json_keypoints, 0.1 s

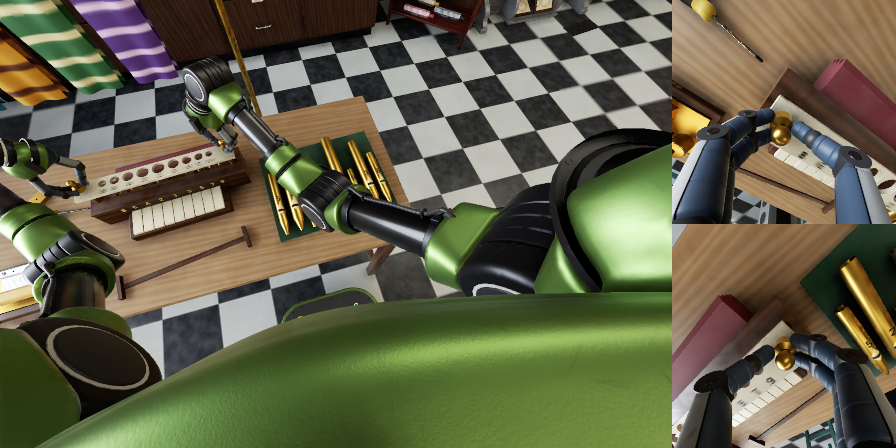R 646 163 149, 0 0 -100, -57 -82 0, 16, tips 0 -18 144, 12 15 146, -12 16 146. L 618 559 147, 0 0 -100, 56 -83 0, 16, tips 0 16 144, 12 -18 146, -12 -15 146. Base. Head -16 68. Camera 89 -13 751, 35 -10 -93, -28 -96 0
{"right": {"points": [646.0, 163.4, 268.7, 656.5, 178.3, 148.7, 635.6, 148.5, 148.7], "thumb": [0.0, -18.2, 144.2], "index": [11.5, 14.7, 145.9], "middle": [-11.5, 15.8, 146.2]}, "left": {"points": [618.2, 559.4, 266.8, 627.8, 544.2, 146.8, 607.8, 573.6, 146.8], "thumb": [0.0, 16.1, 144.1], "index": [11.5, -17.8, 146.3], "middle": [-11.5, -15.3, 145.8]}, "base": [0.0, 0.0, 0.000], "head": [-0.280, 1.190]}

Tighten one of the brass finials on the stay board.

{"right": {"points": [647.0, 163.6, 268.7, 652.9, 172.7, 148.7, 640.9, 154.4, 148.7], "thumb": [0.0, -15.2, 143.7], "index": [11.5, 12.2, 145.4], "middle": [-11.5, 12.8, 145.6]}, "left": {"points": [619.7, 559.6, 267.4, 625.4, 550.5, 147.4, 612.9, 567.4, 147.4], "thumb": [0.0, 12.1, 142.6], "index": [11.5, -13.3, 144.8], "middle": [-11.5, -11.3, 144.3]}, "base": [-0.1, -0.1, 0.000]}
